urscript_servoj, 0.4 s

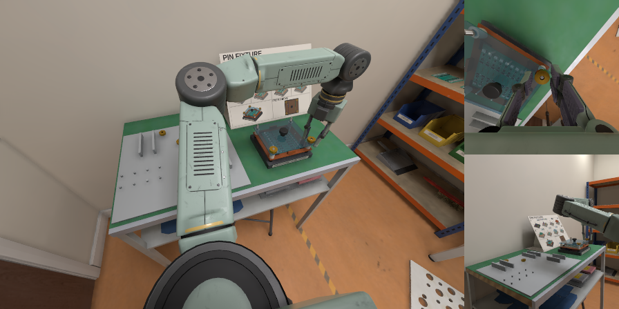R joints -3 111 89 89 69 91 -36, 619 -376 96, 0 0 -100, -78 -63 0, 33. Torso joints 556. Base. Camera 233 -15 504, 66 -13 -74, -19 -98 0
servoj([-0.0469, 1.9317, 1.5569, 1.5513, 1.2122, 1.5920, -0.6213])
rq_move(185)
set_torso([0.556])
set_base([0.000, 0.000, 0.0000])

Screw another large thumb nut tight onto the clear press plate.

servoj([-0.0492, 1.9261, 1.5523, 1.5533, 1.2155, 1.5934, -1.5857])
set_torso([0.557])
